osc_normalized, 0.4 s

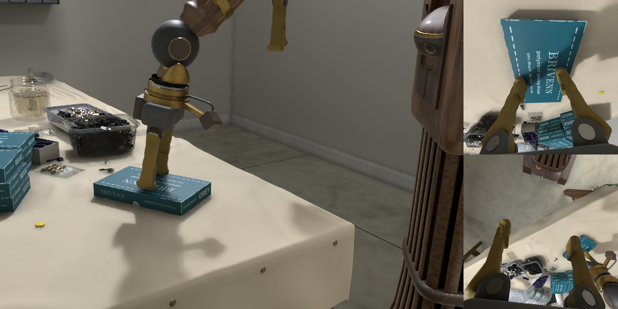R 430 0 236, 0 0 -100, 0 100 0, 100. L 601 265 40, 18 0 -98, -1 100 0, 55. Camera 360 976 310, 15 -94 -30, -99 -17 3

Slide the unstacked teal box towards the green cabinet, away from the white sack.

[0.000, 0.000, 0.000, 0.000, 0.000, 0.000, -1.00, -0.513, -0.016, 0.001, 0.000, 0.000, 0.000, -0.10]
